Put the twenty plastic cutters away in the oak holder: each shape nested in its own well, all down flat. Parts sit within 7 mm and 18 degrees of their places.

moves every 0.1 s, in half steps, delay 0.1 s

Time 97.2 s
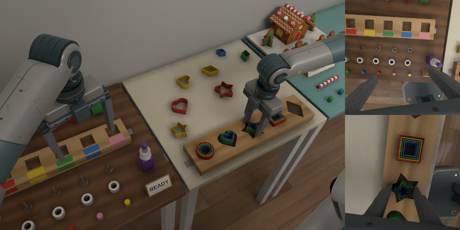C551 R571708406500600500548500412054e653632426 L449656355500600500576500565128e428606275

R497478497
R484462498500496500500
R445460500500480500500e441466515
R405470499500464500500
R375484499500448500500
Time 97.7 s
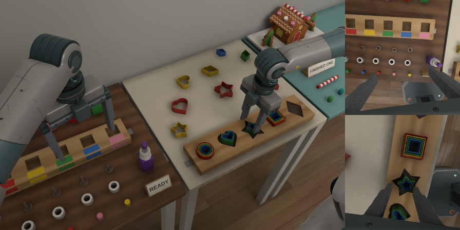C551 R566703407500600500554500416054e650629426 L449656355500600500576500565128e428606275

R363494498500438500514
R359498500501432502500
R361498499501428502500
R361498499501428502500e360494501
R363500498501430502500
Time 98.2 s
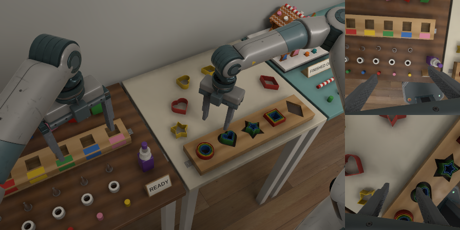C551 R536702407501600499587499451068e619625431 L449656355500600500576500565128e428606275

R368508500501438502500
R379518500501448502500
R410528501501466502500
R445530500502480504500
R478522501
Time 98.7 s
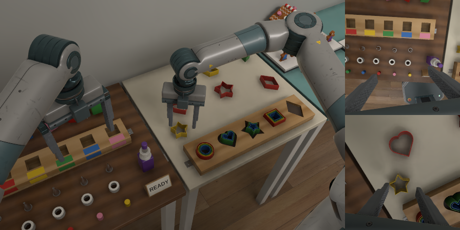C551 R510706406501600499599499489068e592627429 L448656355500600500576500565128e428606275

hold
hold
hold
hold
hold
hold
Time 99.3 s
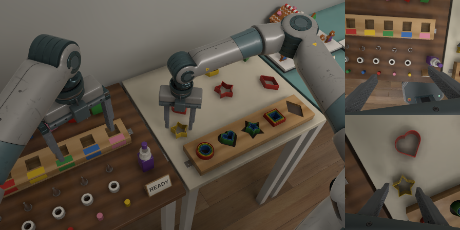C551 R508708407500600500600500491068e590629429 L448656355500600500576500565128e428606275

hold
R503498501
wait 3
R502512499500502500500
R502524499
R502530499
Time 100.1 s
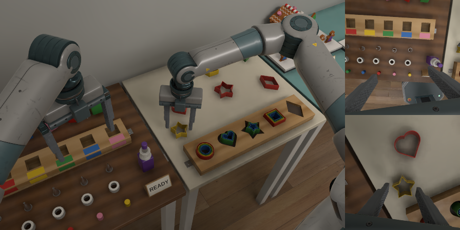C551 R508709407500600500600500491068e590629429 L448656355500600500576500565128e428606275

R500524500500502500500
R500516500
R502510499500500500485
R502502499
hold
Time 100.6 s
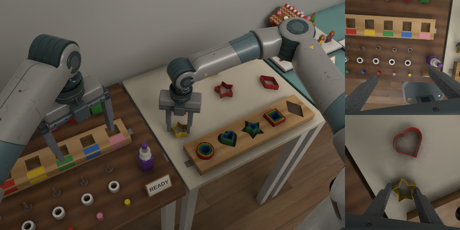C551 R508713407500600500599500490055e589632429 L448656355500600500576500565128e428606275

hold
R502476499
R508452499500504500500
R537426499500514500500e533454500
R571422497500528500500
R608438497500546500500
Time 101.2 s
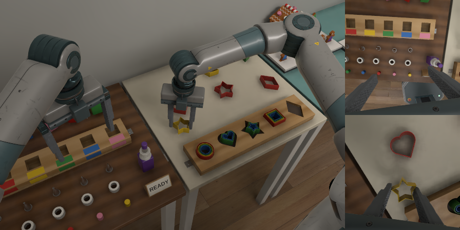C551 R511705407500600500599500485055e591628429 L448656355500600500576500565128e428606275

R630464496500560500500
R642486498500568500500
R646496498499572498500
R646498498499574498500e640506494
R645500496497572499500e642508484
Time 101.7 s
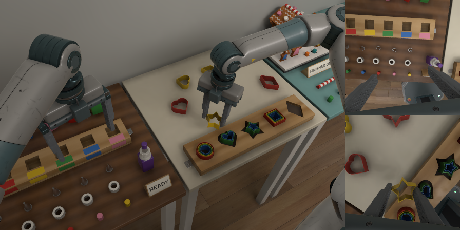C551 R540699407499600500581501442055e618623431 L449656355500600500576500565128e428606275

R643500495499566498500e641514478
R634502495499556498500e635520472
R606502496499538498500e604518473
R574504498499520498500
R539502498
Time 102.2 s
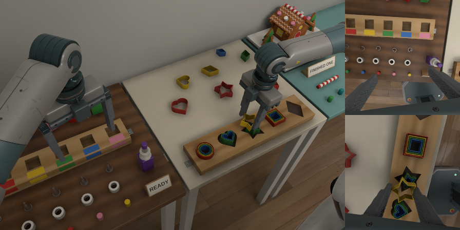C551 R568699407499600500550500413055e649626426 L449656355500600500576500565128e428606275

hold
hold
hold
hold
R501506497
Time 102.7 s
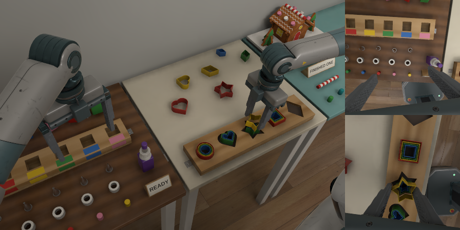C551 R571700407500600500548500412055e654627425 L449656355500600500576500565128e428606275

R500516496
R500526496
R499532498
R499532498
R499528498
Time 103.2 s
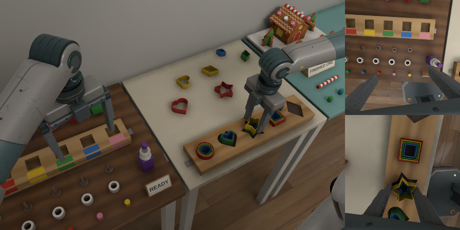C551 R571705407500600500548500413055e654629425 L449656355500600500576500565128e428606275

R501520497
R501512497
hold
hold
hold
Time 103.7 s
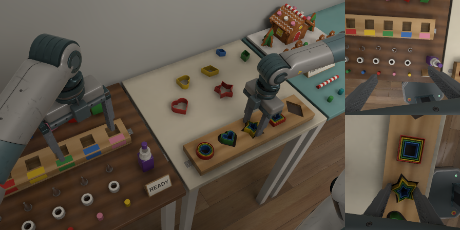C551 R571708407500600500548500413055e654631426 L449656355500600500576500565128e428606275

hold
hold
R499498498
hold
hold
R499498498500500500510
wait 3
R499490498
R500472500
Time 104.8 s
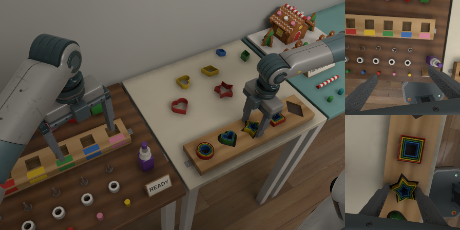C551 R571708407500600500548500413065e653631426 L449656355500600500576500565128e428606275

R492462521500504500500
R482464557500510500500
R470476590500516500500e478486505
R465486608500522500500
R462494611502524499514
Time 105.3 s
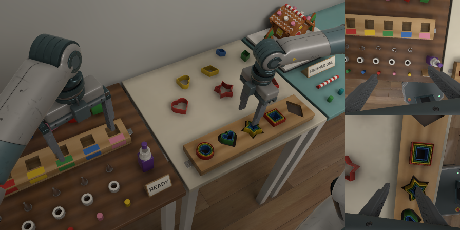C551 R567702418500600499543499409065e652629426 L449656355500600500576500565128e428606275

R462498611503526501500
R462498611503526501500
R465500612503526501500e449498514
R466506610502524499500e443498515
R466514605502522499500
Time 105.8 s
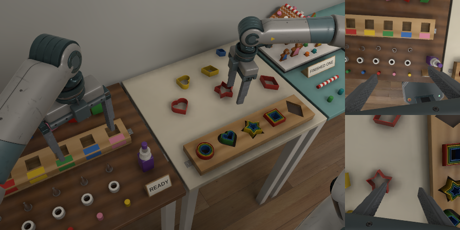C551 R559702443500600499524499403079e644629428 L449656355500600500576500565128e428606275

R471522586503516501500
R480528557504510500500
R491526528
hold
hold
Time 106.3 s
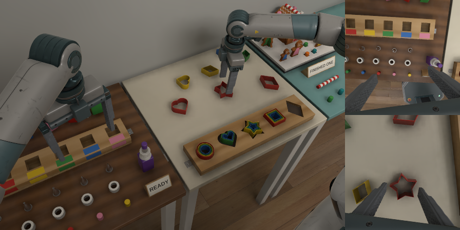C551 R554707458500600500515500401079e634630431 L449656355500600500576500565128e428606275

hold
R499498498
hold
R499504498
R499516498
R499526498500498500500
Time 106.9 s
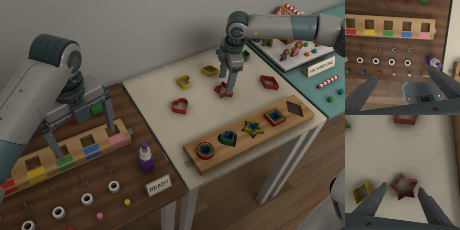C551 R554708458500600500515500401079e634631431 L449656355500600500576500565128e428606275

R501528497
R501520497
R501512497
R499504498500500500485
hold
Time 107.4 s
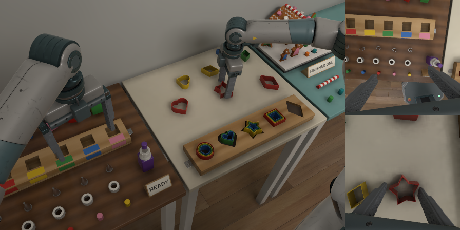C551 R554713458500600500516500401078e634633431 L449656355500600500576500565128e428606275

R501496497
hold
R502496499
hold
hold
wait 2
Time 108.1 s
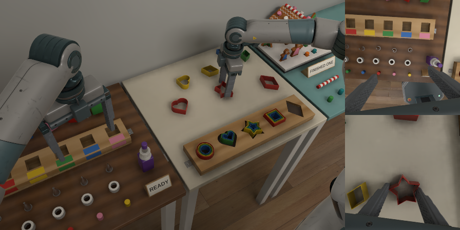C551 R554713458500600500515500401067e634633431 L449656355500600500576500565128e428606275

hold
R501478497
R501458493
R507432473501496502500
R516424447500490500500e528466490
R527436418500484500500e538470487
R535458397499480498500e546480486
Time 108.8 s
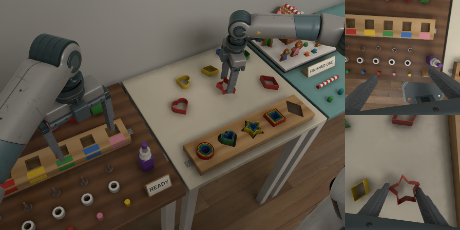C551 R555704454500600500518500402067e637629430 L449656355500600500576500565128e428606275

R538482384499476498500e549494487
R539492382499474498500e547500488
R540498379497472499500e541502488
R540500379497474499500e534502489
R539500382497476499500
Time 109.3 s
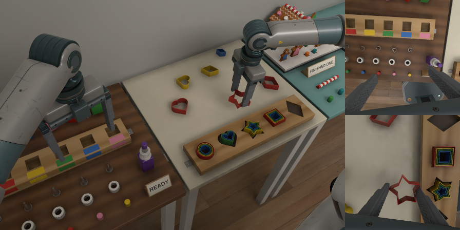C551 R563699430500600501535501406067e648627427 L449656355500600500576500565128e428606275

R535500388497480499500
R528502411497486499500
R520504436
R510502465
hold
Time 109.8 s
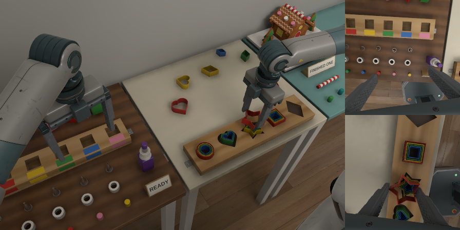C551 R570699409500600501548501412067e653627425 L449656355500600500576500565128e428606275

R502498495500500500500
hold
hold
R501506497
R501516497
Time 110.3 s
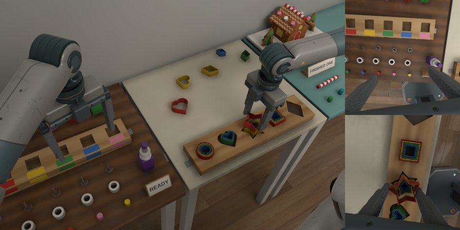C551 R571699407500600500548500412067e653628425 L449656355500600500576500565128e428606275

R503526497
R501532497
R501532497
R499528498e493506503
R499520498
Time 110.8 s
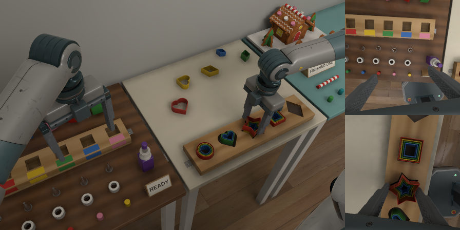C551 R571705407500600500548500412067e653630426 L449656355500600500576500565128e428606275

R501512497
R501506497
hold
hold
hold
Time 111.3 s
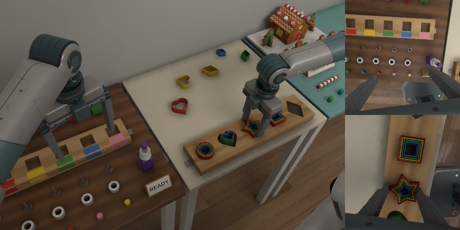C551 R571708407500600500548500412067e653631426 L449656355500600500576500565128e428606275

R499498498500498500512
hold
hold
hold
R501494497
R500478500
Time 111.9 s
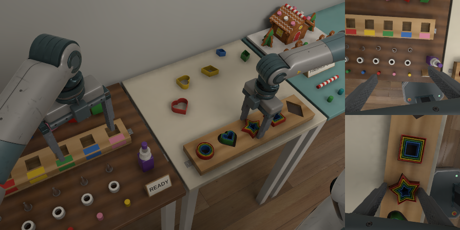C551 R571708407500600500549500413079e653631426 L449656355500600500576500565128e428606275

R493462508500502500500
R467462534500510500500
R440470562500518500500
R420484584500524500500e426482520
R414492591500528500491e419484521
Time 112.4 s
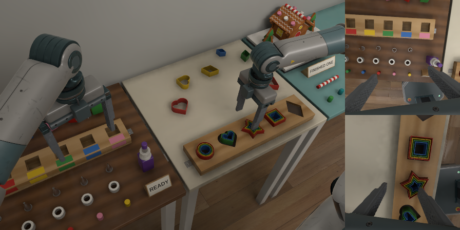C551 R564702414500600500542500409079e649628427 L449656355500600500576500565128e428606275

R413496594503532501500e414488519
R415498593503534501500e413494517
R415498593503536501500
R415498593503536501500
R413498594503536501500
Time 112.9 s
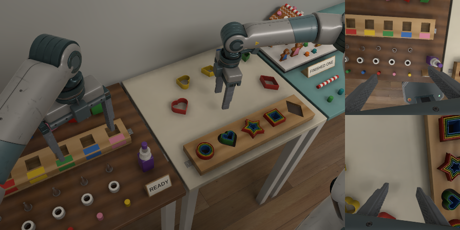C551 R545702435501600499519499402070e631626430 L449656355500600500576500565128e428606275

R413498594503536501500
R413500594503534501500e395506501
R415502593503532501500e389510497
R418510590503528501500e387514492
R424518585503524501500
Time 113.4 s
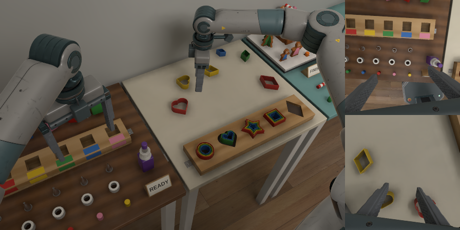C551 R525702456501600499492499400070e609627431 L449656355500600500576500565128e428606275

R444526560503516501500
R466528537
R488520517503504501500
hold
hold
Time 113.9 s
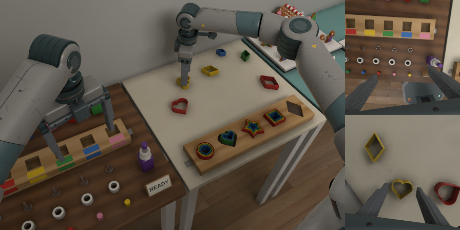C551 R515707467500600499483499401070e592631430 L448656355500600500576500565128e428606274

R501500497503500501500
hold
hold
R501510497
R501522497
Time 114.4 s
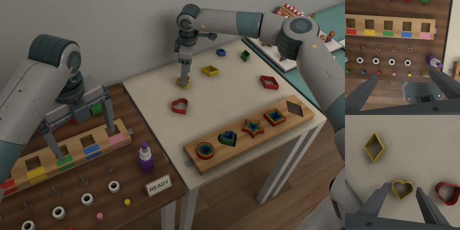C551 R515708467500600500483500402070e592631430 L448656355500600500576500565128e428606274

R503530497
R502526499
R502516499
R501508497500500500485
R501500497
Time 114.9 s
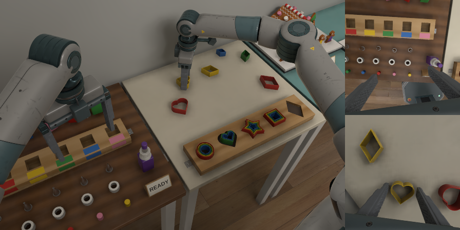C551 R515713467500600500483500402070e592634430 L448656355500600500576500565128e428606274

hold
hold
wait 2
R501474497
R504450494500496500500
R515428469500478500500
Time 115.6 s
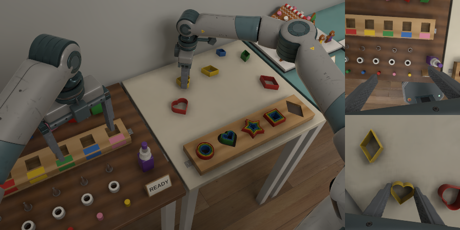C551 R515712467500600500483500401058e592634430 L448656355500600500576500565128e428606274

R527422444500456500500
R537440422500436500500
R543462410500424500500
R543484410500418500500
R540494414497418499500e552494503
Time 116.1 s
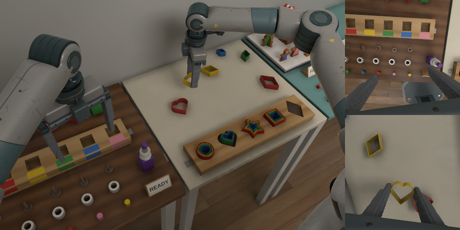C551 R522699453500600501523501403058e603626431 L449656355500600500576500565128e428606274

R537498417497418499500e540496502
R536498418497418499500
R536500420499416498500
R535498423499416498500
R536498425499418498500
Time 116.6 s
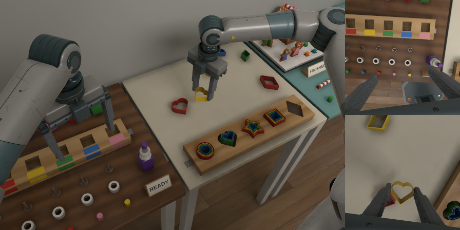C551 R530699435500600501576501435058e615625431 L449656355500600500576500565128e428606275

R537498422497418499500
R537500422497418499500e526502499
R538498419497418499500e523498498
R539498417499418498500
R541498411500420500500
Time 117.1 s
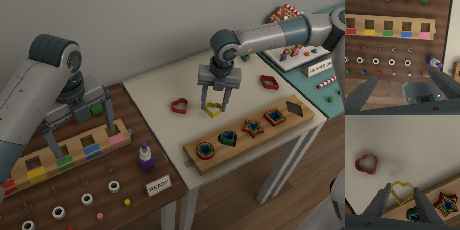C551 R538699418500600500600500494058e622626431 L449656355500600500576500565128e428606275

R543500406500422500500
R546500403499426498500
R539500417499446498500e504498500
R529502439499470498500e500496500
R516502467497488499500
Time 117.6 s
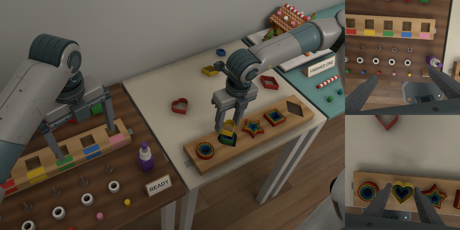C551 R548699399500600501589500546058e626626431 L449656355500600500576500565128e428606275

R506502484
hold
hold
hold
R502506499
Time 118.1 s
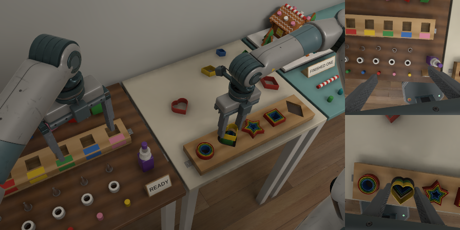C551 R549700396500600500588500548058e626626431 L449656355500600500576500565128e428606275

R500516500
R501526502
R500532500
R502532499
R501528497
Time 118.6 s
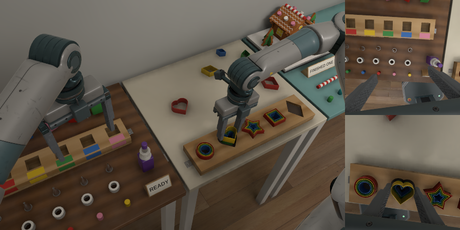C551 R549705397500600500588500548058e626628432 L449656355500600500576500565128e428606275

R501520497
R501512497
hold
hold
R502500499
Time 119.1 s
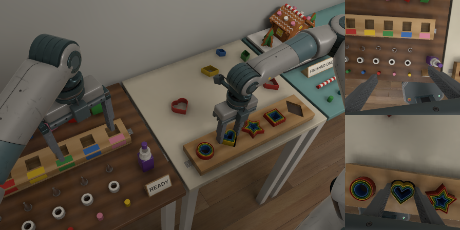C551 R549708397500600500588500548058e625631432 L449656355500600500576500565128e428606275

hold
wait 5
R501498497500500500520
hold
hold
hold
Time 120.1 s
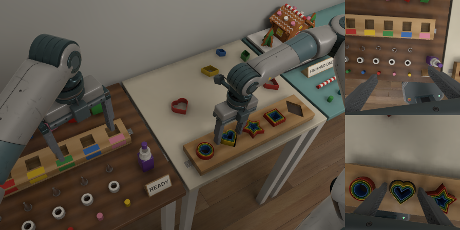C551 R549708397500600500588500548078e625631432 L449656355500600500576500565128e428606275

hold
R498484501
R495466504
R472460526
R447466552
R425480573502498499500e446494502
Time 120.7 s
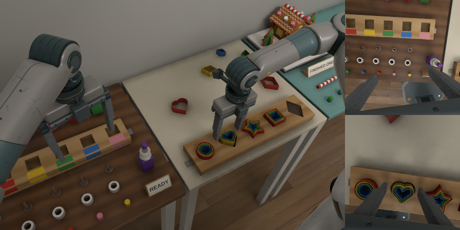C551 R546703399500600500588500548078e625629432 L449656355500600500576500565128e428606275

R417492583502496499500e437496502
R415496584e435500501
R416498586501496502500e432506500
R414500587501496502500e431506498
R414500587
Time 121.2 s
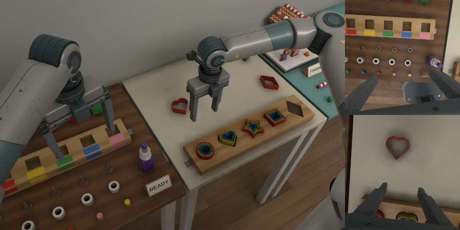C551 R527702418501600499586500550078e612629432 L448656355500600500576500565128e428606275

R417508583503496501500
R422518579
R442526561
R463530539
R484522518
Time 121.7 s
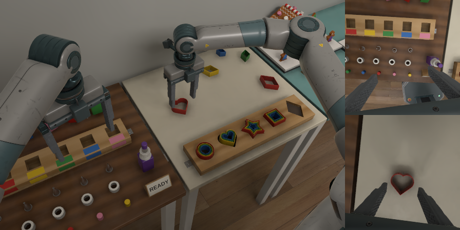C551 R511705434501600499585500552078e596631431 L448656355500600500576500565128e428606275

hold
R500502500
hold
hold
hold
hold
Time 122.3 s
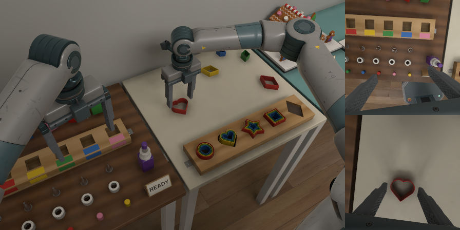C551 R509708436500600500585500552078e594633430 L448656355500600500576500565128e428606274

hold
R504498498
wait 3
R500510500
R500522500
R500528500
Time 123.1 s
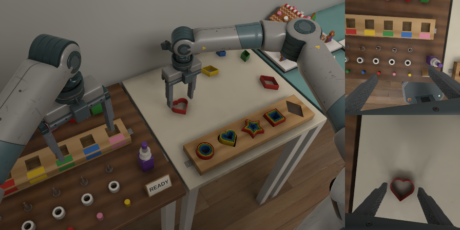C551 R509708436500600500585500552078e594634430 L448656355500600500576500565128e428606275

R502526499
R502516499
R501508497500500500485
hold
R501498497
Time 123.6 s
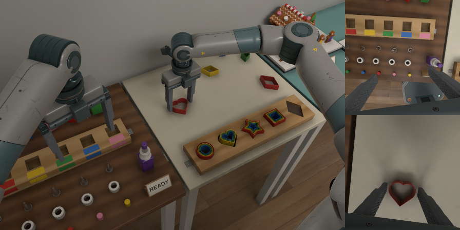C551 R509713436500600500585500552070e594636431 L448656355500600500576500565128e428606275

hold
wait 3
R502478499
R505456496
R520430480
R541422460500502500500
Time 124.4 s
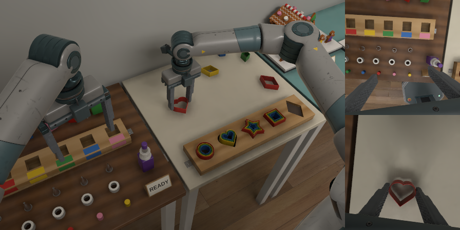C551 R509710436500600500585500552066e594635431 L448656355500600500576500565128e428606274

R565436436e559462504
R579460418e568472505
R589482410499504498500e572484505
R592494406e574492504
R593498405497504499500e571494501
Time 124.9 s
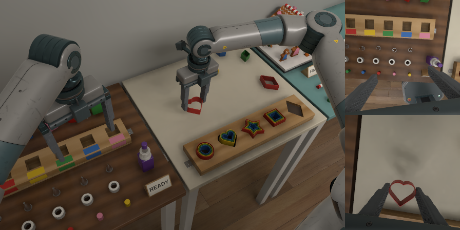C551 R523699423500600501586500551066e608627431 L449656355500600500576500565128e428606274

R593500405497504499500
R591500409
R584502414499504498500
R567504430
R548504450
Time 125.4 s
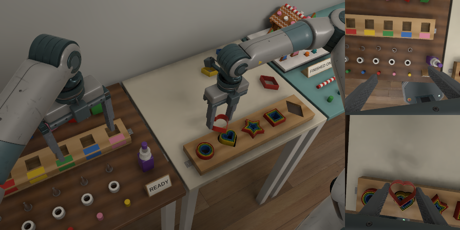C551 R543699403499600501587500548066e623626431 L449656355500600500576500565128e428606275

R525502473
R512500488497500499500
hold
hold
hold
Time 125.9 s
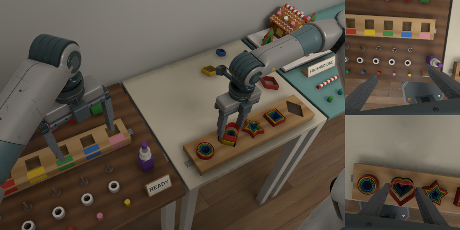C551 R549699397500600500588500548066e626627431 L448656355500600500576500565128e428606275

R499508498
R499516498
R499528498e495508502
R499532498e495510502
R501532497e495514502
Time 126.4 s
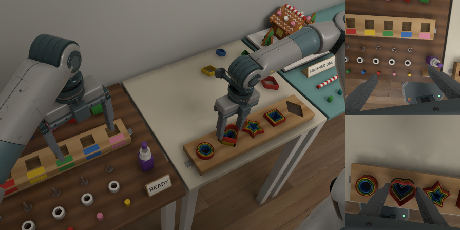C551 R549703397500600500588500548066e626628431 L449656355500600500576500565128e428606275

R501528497
R502520499
R502514499
hold
hold
